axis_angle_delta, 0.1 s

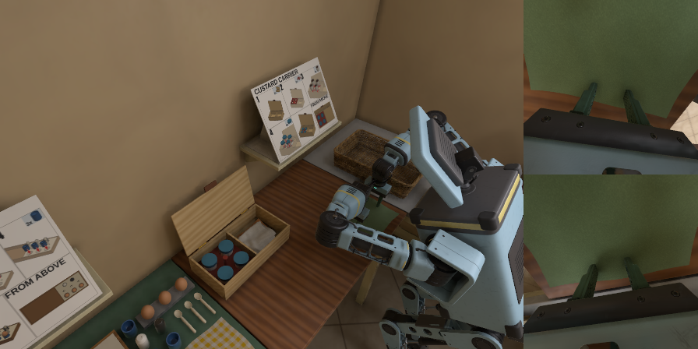R 434 -141 13, 0 0 -100, 100 0 0, 49. L 437 61 13, 0 0 -100, -100 0 0, 48. Base. Camera 84 1054 1141, 51 -57 -65, -75 -67 0

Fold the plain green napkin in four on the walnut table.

right position: 0.0 0.0 -0.4; rotation: 0.55 0.53 -0.65 0.5; gripper: 4.7
left position: 0.0 0.0 -0.4; rotation: 0.76 0.65 -0.02 0.4; gripper: 4.5
base: 0.0 0.0 0.0
